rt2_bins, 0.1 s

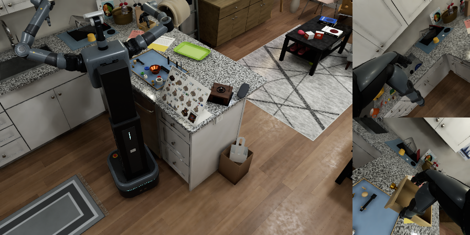R 571 -495 356, 0 0 -100, 97 26 0, 83, tips 17 -4 124, 28 95 125, 6 95 124, -17 95 121. L 551 255 582, 0 0 -100, -100 0 0, 96, tips 17 13 122, 29 -106 123, 6 -107 125, -18 -107 121. Base. Camera -1576 286 1494, 63 -31 -71, -46 -89 -2

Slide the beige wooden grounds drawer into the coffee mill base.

0 128 128 128 128 128 128 75 128 128 128 128 128 128 128 128 128 128 128 128 128 128 128 128 128 128 0 128 128 128 128 128 128 128 128 128 128 128 128 111 128 130
